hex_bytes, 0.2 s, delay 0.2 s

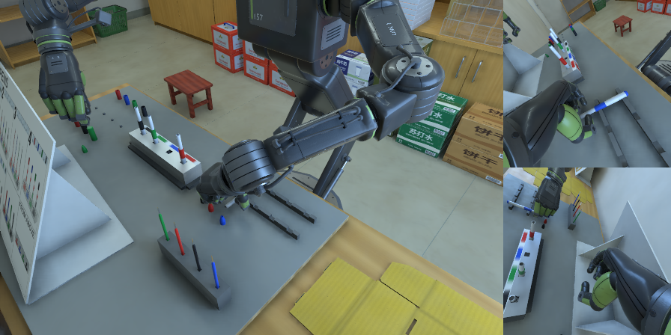R -357 376 592, 1 100 0, 32 0 -95, 9, tips 18 30 106, 18 65 107, 6 43 74, -10 40 66, -22 39 60. L -56 512 480, 12 98 13, 72 0 -69, 10, tips 17 -29 106, 18 -65 108, 6 -43 74, -10 -41 66, -21 -40 59. Base. Camera 1361, -2 66 75, 100 3 0

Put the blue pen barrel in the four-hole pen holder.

800800800800800800E6C8008008008008008008008008008008008008008008007FF801805800800800FB980080080080F81C802800800800800800800800800800800800800
